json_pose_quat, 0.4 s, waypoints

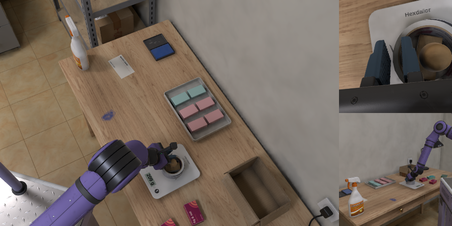R 567 552 66, 52 51 -68, 69 -73 -1, 18. Camera 651 -5 1415, -9 48 -87, 96 27 5
{"arm": {"position": [0.567, 0.552, 0.066], "rotation": [0.152, -0.853, -0.338, -0.367], "gripper": 0.018}}

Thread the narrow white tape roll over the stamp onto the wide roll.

{"arm": {"position": [0.567, 0.552, 0.075], "rotation": [0.152, -0.853, -0.338, -0.368]}}
